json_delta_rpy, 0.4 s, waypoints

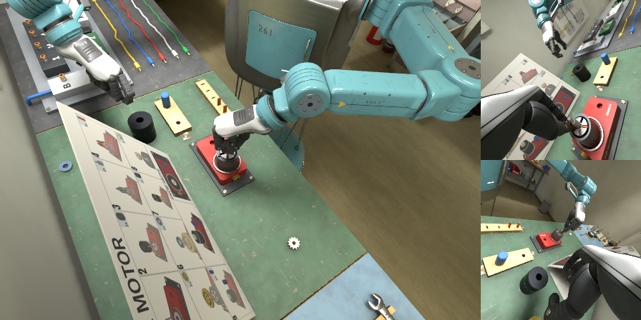R 558 -243 142, 0 0 -100, 17 99 0, 31, tips 16 15 108, 16 79 109, 6 43 74. L 550 32 112, 5 -9 -100, -50 86 -10, 0, tips 15 -39 124, 17 -52 126, 6 -44 63. Base. Camera 879 171 621, -52 -17 -84, -42 91 8

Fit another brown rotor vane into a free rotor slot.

{"right": {"position": {"x": -0.2, "y": -0.3, "z": -0.1}, "thumb": {"thumb_x": -0.3, "thumb_y": 0.0, "thumb_z": -0.1}, "index": {"index_x": -0.5, "index_y": 0.0, "index_z": -0.2}, "middle": {"middle_x": 0.0, "middle_y": 0.0, "middle_z": 0.1}}, "left": {"position": {"x": 0.0, "y": -0.1, "z": -10.6}, "thumb": {"thumb_x": 2.0, "thumb_y": -10.0, "thumb_z": -3.0}, "index": {"index_x": 1.4, "index_y": 9.4, "index_z": -3.6}, "middle": {"middle_x": 0.0, "middle_y": -1.0, "middle_z": 0.0}}, "base": {"forward": 0.1, "left": 0.1, "turn_left": 0.0}}
